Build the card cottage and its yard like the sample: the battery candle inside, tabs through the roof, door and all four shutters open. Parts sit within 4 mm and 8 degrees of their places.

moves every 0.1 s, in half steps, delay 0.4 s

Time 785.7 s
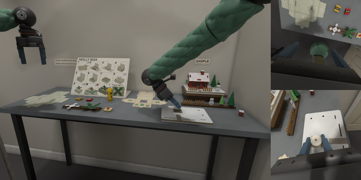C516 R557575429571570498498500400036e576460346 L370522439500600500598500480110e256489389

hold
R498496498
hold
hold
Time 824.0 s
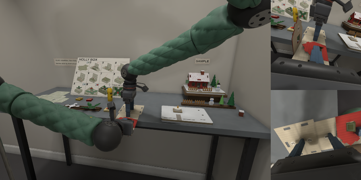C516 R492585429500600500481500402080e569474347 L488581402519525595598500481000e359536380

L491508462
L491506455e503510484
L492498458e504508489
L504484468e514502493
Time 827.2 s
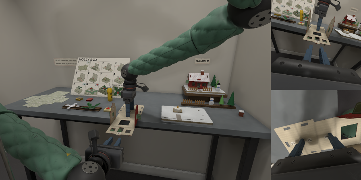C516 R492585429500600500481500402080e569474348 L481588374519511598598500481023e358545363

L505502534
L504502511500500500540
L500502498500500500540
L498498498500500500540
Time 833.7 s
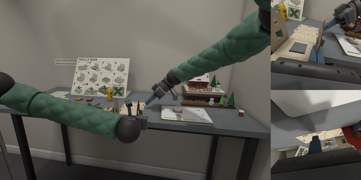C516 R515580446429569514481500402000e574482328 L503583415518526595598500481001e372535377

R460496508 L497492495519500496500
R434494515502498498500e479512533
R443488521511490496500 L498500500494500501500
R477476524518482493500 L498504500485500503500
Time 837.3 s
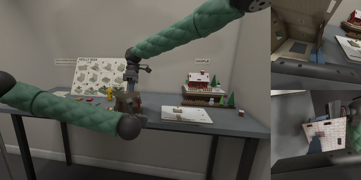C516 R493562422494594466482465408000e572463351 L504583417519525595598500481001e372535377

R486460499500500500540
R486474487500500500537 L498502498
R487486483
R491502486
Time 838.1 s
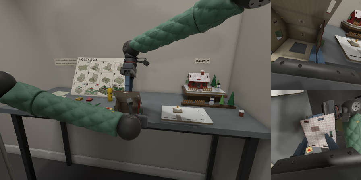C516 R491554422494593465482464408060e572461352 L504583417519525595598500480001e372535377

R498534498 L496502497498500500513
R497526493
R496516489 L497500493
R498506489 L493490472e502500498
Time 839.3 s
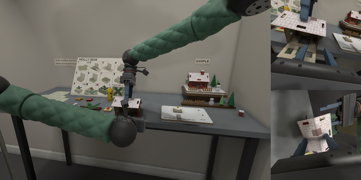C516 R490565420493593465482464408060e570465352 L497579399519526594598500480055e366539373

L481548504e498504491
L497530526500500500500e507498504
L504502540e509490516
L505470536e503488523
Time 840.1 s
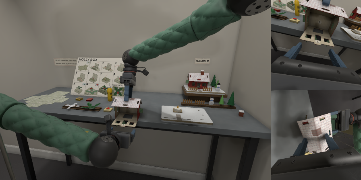C516 R490565420493593464482464409060e570465352 L486590397519526595598500481092e357541370

R498498498 L507474538
L504486529
L503494517
L500498508
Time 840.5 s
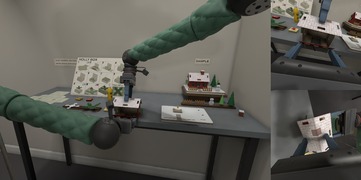C516 R490565420493593465482464408060e571465352 L487579404519526595598500481092e356538377

R498498498502500500500 L499496506
R498502498513500497500
R497506495526500495500
R497506493530500494500
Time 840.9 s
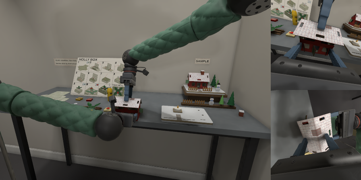C516 R490565420493593465482464408060e571465352 L488577409519526595598500481092e356537379

R497506495530500494500
R496508497526500495500 L498498500
R496508497521500496500
R498508498519500496500e507500487
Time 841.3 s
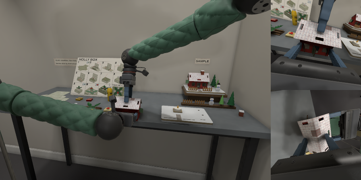C516 R490566420495597476481476405060e572465349 L488577409519526595598500481092e356537379

R498508498517500497500
hold
R496504497502500498497
R496502497500500498509
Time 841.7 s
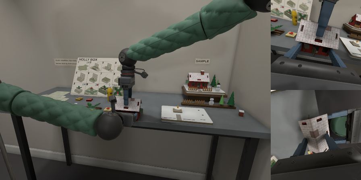C516 R490568420499600496480496402060e576465343 L488577409519526595598500481092e356537379

hold
R496502497500500500490
hold
hold
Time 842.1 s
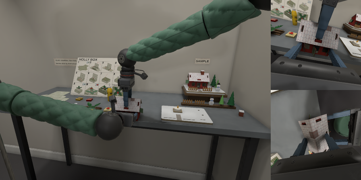C516 R490568420500600500480500402061e576465342 L488577409519526595598500481092e356537379

hold
R498508498498500500505
hold
R498506498500500500500
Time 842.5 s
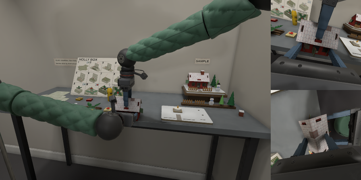C516 R490567420500600500480501402055e576464342 L488577409519526595598500481092e356536379

R496504497
R498496498
hold
hold
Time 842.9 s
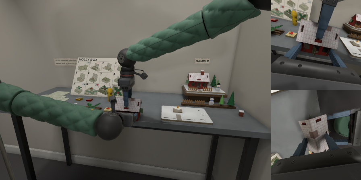C516 R490568420500600500480500402060e576465342 L488577409519526595598500481092e356537379

hold
R496498499500500500540 L495496476
R496500499500500500540 L489496453
R497510495500500500540 L487498442e502512480
R497522493 L490498451e503508486
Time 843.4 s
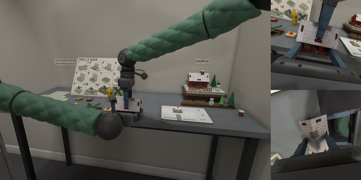C516 R490568420500600500480500402060e576465342 L488577409519526595598500481092e356537379

R499528494 L494498470
R499522496
R499512496
hold
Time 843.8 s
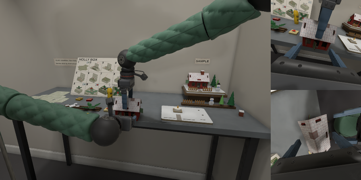C516 R490571419500600500480500402108e576466342 L486577399519526595598500481092e355539375

hold
R496496497500500500480 L496496497
hold
hold
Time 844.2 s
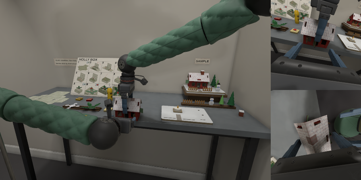C516 R490574419500600500480500402108e575468342 L486577398519526595598500481092e355539375

hold
R500496500
R512480500
R530464502
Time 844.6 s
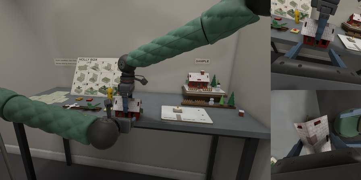C516 R490574419500600500480500402089e575468342 L486577398519526595598500481092e355539375

R560458506e523466476
R585462511e529460467
R601468514e528462463
R604474513e524470462
R607474514e522470464
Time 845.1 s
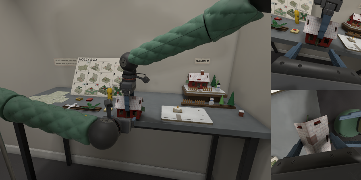C516 R493571419500600500480500402089e577465340 L486577398519526595598500481092e355539375

R604478513e519474467
R604480513e516476473
R604482513
R604484513
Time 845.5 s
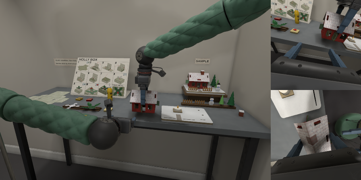C516 R516564422500600500481500402089e585455329 L486577398519526595598500481092e355539375

R602488512
R580494508
R556500505
R526500503
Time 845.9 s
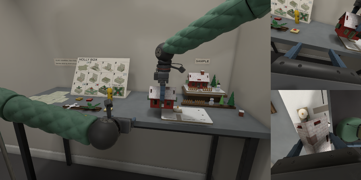C516 R539560425500600500481500402089e588450321 L486577398519526595598500481092e355539375

hold
R498496500
hold
R498498498500500498500
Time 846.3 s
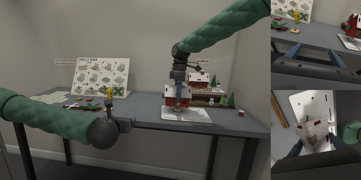C516 R555560427500600500480500402089e589449319 L486577398519526595598500481092e355539375

R496510497503500496500e495506515
R493526496503500495500e493512517
R491534496506500493500e491520516
R491532494506500493500e491520514
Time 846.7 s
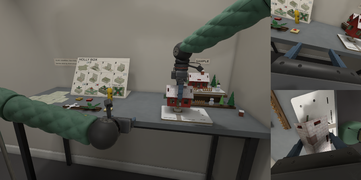C516 R555560427500600500480500402089e589449319 L486577398519526595598500481092e355539375

R495522497
R498510498
R502504500
R505500503
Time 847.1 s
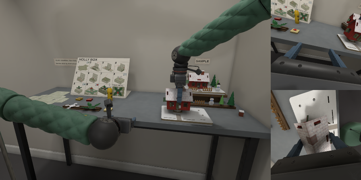C516 R554565427503600502481503402089e589451320 L486577398519526595598500481092e355539375

R505500503497500505500
R504500503492500509500
R500502500494500507500
hold
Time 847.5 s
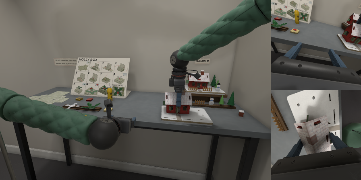C516 R554569427505600504480504402089e588452321 L486577398519526595598500481092e355539375

R496500497
hold
hold
R496496497500500500519
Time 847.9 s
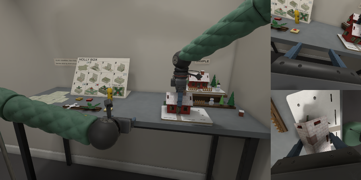C516 R555570428501600500480500402089e588453322 L486577398519526595598500481092e355539375

hold
hold
R498496500
R498484500
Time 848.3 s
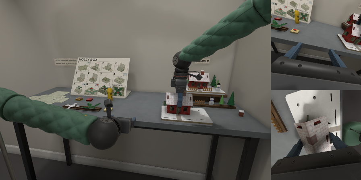C516 R555571428500600500480500402089e588453322 L486577398519526595598500481092e355539375

R498462498
R509446496498502498500
R527440495497506493500
R556454493496510489500e504482499
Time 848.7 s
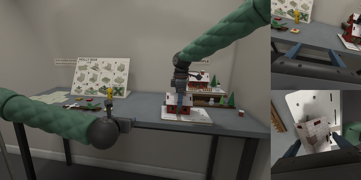C516 R555570428500600500480500402108e588453322 L486577398519526595598500481092e355539375

R585478493495512487500e503484505
R606498489493514484500
R612506490493514484500
R611510488495514485460
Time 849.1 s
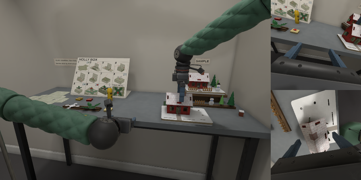C516 R558562427502600499479500402108e589449319 L486577398519526595598500481092e355539375

R611512488495512485460
R608514489495512485460e491510525
R606514491495512485460e489510534
R608514489493514482460
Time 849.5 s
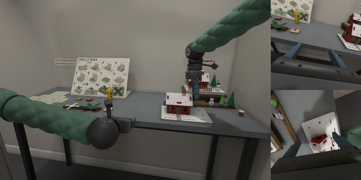C516 R579560426512599494469498405108e590447318 L486577398519526595598500481092e355540375

R609516487493514482500
R604518490495512483500
R602520490495512485500
R590518490495512485500e475530552
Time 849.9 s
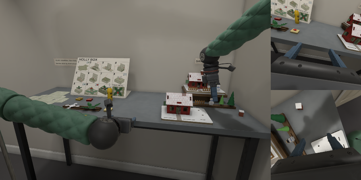C516 R602564424521597489460498408068e590447319 L486577398519526595598500481092e355539375

R567516491495510487500e475528554
R540510494498506489500
R513504497499502494500
hold
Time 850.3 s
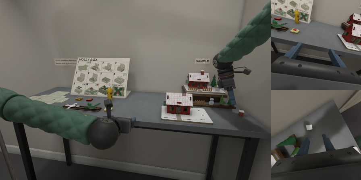C516 R628569422531593480450499413045e586452326 L486577398519526595598500481092e355539375

R496494499
hold
hold
hold
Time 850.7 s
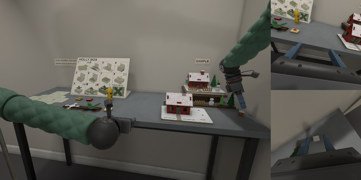C516 R636572421536591477447500415045e585454329 L486577398519526595598500481092e355539375

hold
R496496499
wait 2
R498494498
R498496500
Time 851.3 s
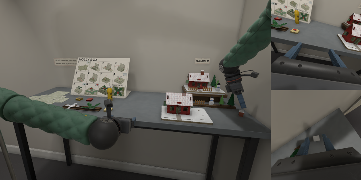C516 R636572421536590477447500415045e585454329 L486577398519526595598500481092e355539375

R496508499
R494522501
R496538501
R496544501
R496536497
R496524497
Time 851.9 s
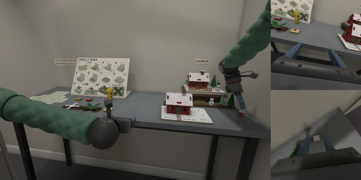C516 R636574421536590477447500415045e585454330 L486577398519526595598500481092e355539375

R496510499
R496500497
hold
R498494498500502500478
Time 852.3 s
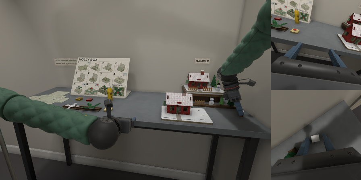C516 R636583422536590477447500415045e581461334 L486577398519526595598500481092e355539375

hold
R498496498500500500500
hold
R496492497500500500497
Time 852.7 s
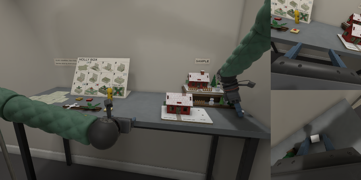C516 R635584422536591477446500416045e581461334 L486577398519526595598500481092e355539375

R490474498500498500500
R482454498500496500500e506482501
R463436501500494500500e512468490
R440430506500490500500e513468484
R422432505500488500500e514472482
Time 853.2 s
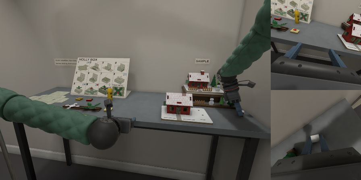C516 R635583422536591477446500416025e582460333 L486577398519526595598500481092e355539375

R409442504500488500500e510478490
R407450508500488500500
R405456507500488500500
R403460507500488500500
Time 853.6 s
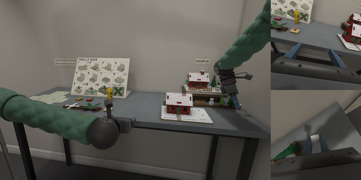C516 R626571422537591480452500412024e587451327 L486577398519526595598500481092e355539375

R401464506500488500500e498494512
R401468506498488502500e494496517
R397468506498488502500e494498521
R397470506500488500500e494502521
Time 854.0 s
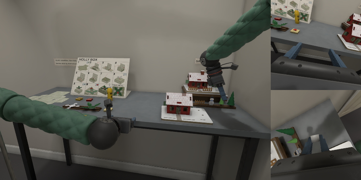C516 R610562424539590483459501409024e589447323 L486577398519526595598500481092e355539375

R399474506500486500500e493502523
R399478506500486500500e490504529
R403480507500488500500
R424488505500490500500
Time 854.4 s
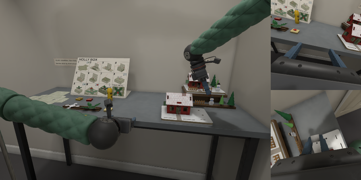C516 R586555426540590486468500405024e589445324 L486577398519526595598500481092e355539375

R444496503500490502500
R471498500
R488496500500498500500
hold
